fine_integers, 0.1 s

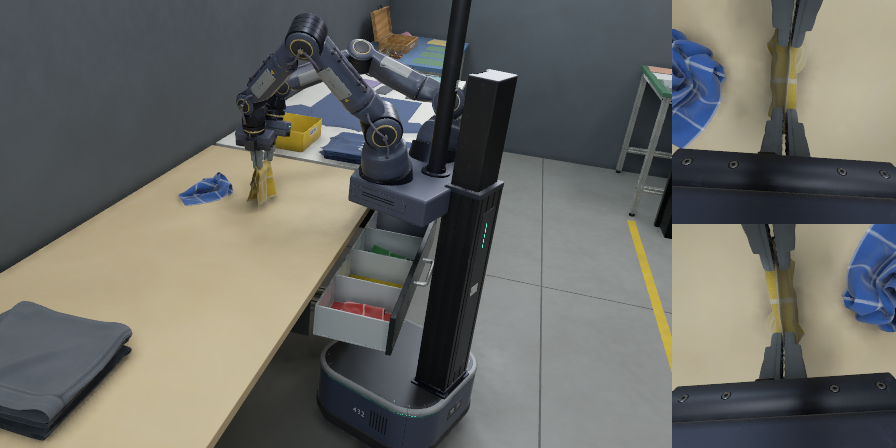R 454 235 936, -9 24 -97, 94 35 0, 2. L 423 316 937, 9 -25 -96, -94 -35 1, 3. Base. Camera -880 1708 1633, 52 -74 -42, -79 -61 8
45367,23497,93621,-16650,-23976,-2105,201,42292,31598,93736,24345,-16955,3238,330,0,0,0

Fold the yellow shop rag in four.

45218,24317,93627,-16645,-23970,-2161,0,42161,32377,93712,24361,-16971,3226,0,3,4,0
